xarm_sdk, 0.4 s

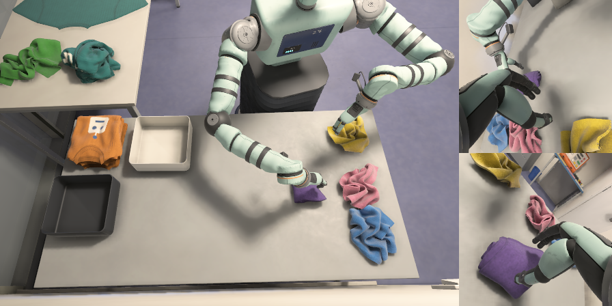R 588 -124 842, 0 0 -100, 20 98 0, 59, tips 12 3 105, 18 75 105, 4 75 105. L 439 39 932, -4 8 -100, -45 89 8, 39, tips 12 -14 104, 18 -65 105, 3 -65 105. Base. Camera 831 -449 1797, -42 8 -91, 26 96 -3
right.set_servo_cartesian([588.1, -124.4, 841.6, -179.8, 0.2, 168.6])
right.set_gripper_position(623)
right.move_thumb(12.3, 3.4, 104.8)
right.move_index(18.0, 75.0, 105.5)
right.move_middle(3.7, 75.2, 105.2)
left.set_servo_cartesian([438.7, 39.4, 932.0, 175.1, 0.0, -153.0])
left.set_gripper_position(408)
left.move_thumb(12.2, -14.0, 104.2)
left.move_index(17.7, -65.2, 105.3)
left.move_middle(3.0, -65.3, 105.3)
base.move(0.0, 0.0, 0.0)

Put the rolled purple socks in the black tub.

right.set_servo_cartesian([588.8, -122.2, 832.0, -179.9, -0.1, 172.7])
right.set_gripper_position(777)
right.move_thumb(12.3, -2.5, 104.8)
right.move_index(18.0, 81.1, 105.5)
right.move_middle(3.7, 82.1, 105.2)
left.set_servo_cartesian([438.7, 39.5, 932.0, 175.1, 0.0, -153.0])
left.set_gripper_position(407)
left.move_thumb(12.5, -14.3, 104.2)
left.move_index(17.7, -65.4, 105.3)
left.move_middle(3.1, -64.7, 105.2)
